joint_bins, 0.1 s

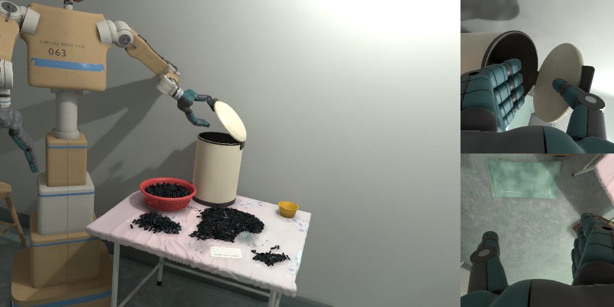R joints 51 13 50 14 -100 -84, 662 -240 1044, 0 0 -100, 0 100 0, 156, tips 0 -96 181, 43 93 184, 14 93 184, -14 93 184, -43 93 184. L joints -26 57 130 -8 -104 -80, 262 649 1137, 13 86 -50, 7 49 87, 61, tips 0 45 181, 43 -41 183, 14 -41 183, -14 -41 183, -43 -41 183. Torso joints 732. Camera 1938 -162 1472, -83 48 -27, 47 87 13

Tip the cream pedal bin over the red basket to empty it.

128 128 129 128 128 128 255 128 128 128 128 128 128 128 128 128 128 128 128 128 128 128 141 139 116 149 128 129 101 128 128 128 128 128 128 128 128 128 128 128 128 128 128 128 128
